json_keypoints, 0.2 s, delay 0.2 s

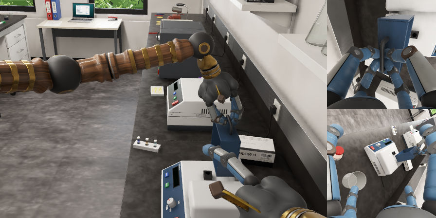R 523 -272 1359, 33 77 -54, 94 -34 8, 195, tips 0 -110 179, 109 0 179, 0 109 179, -109 0 179. L 958 5 1265, 30 -30 -91, -95 -5 -30, 13, tips 0 18 178, 16 1 178, 0 -15 178, -16 1 178. Camera 112 -500 1795, 64 62 -46, 71 -71 3
{"right": {"points": [482.9, -365.0, 1424.5, 421.9, -235.3, 1350.6, 623.4, -309.4, 1368.1], "thumb": [0.0, -109.6, 178.9], "index": [109.4, 0.0, 179.0], "middle": [0.0, 109.4, 179.0], "ring": [-109.4, 0.0, 179.0]}, "left": {"points": [922.5, 40.9, 1373.5, 942.5, 4.2, 1259.8, 974.3, 5.9, 1269.7], "thumb": [0.0, 17.8, 178.3], "index": [16.0, 1.1, 177.6], "middle": [-0.3, -15.2, 177.6], "ring": [-16.4, 0.9, 178.4]}}

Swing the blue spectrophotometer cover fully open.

{"right": {"points": [483.1, -365.9, 1424.3, 422.2, -236.3, 1350.2, 623.7, -310.4, 1368.0]}, "left": {"points": [897.4, 65.3, 1366.1, 925.8, 27.2, 1255.5, 944.7, 28.3, 1261.8], "thumb": [0.0, 13.6, 176.1], "index": [11.3, 1.8, 175.0], "middle": [-1.2, -12.3, 175.7], "ring": [-12.2, -2.6, 176.2]}}
